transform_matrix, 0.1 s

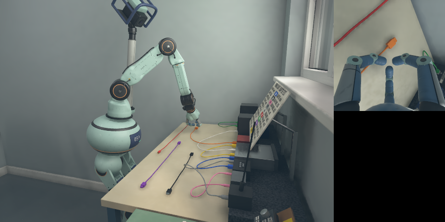R 374 329 46, 12 57 -81, 92 24 30, 15, tips 0 -16 132, 13 8 133, -13 8 132. Base. Camera 692 -1206 487, -32 92 -21, 95 32 -3
matrix: -0.367 0.923 0.117 0.374 0.786 0.240 0.570 0.329 0.498 0.301 -0.814 0.046; gripper: 0.015; thumb: 0.000 -0.016 0.132; index: 0.013 0.008 0.133; middle: -0.013 0.008 0.132
base: 0.000 0.000 0.000

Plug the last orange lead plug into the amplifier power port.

matrix: -0.365 0.923 0.119 0.373 0.786 0.237 0.571 0.330 0.499 0.302 -0.812 0.045; index: 0.013 0.008 0.132; middle: -0.013 0.008 0.133
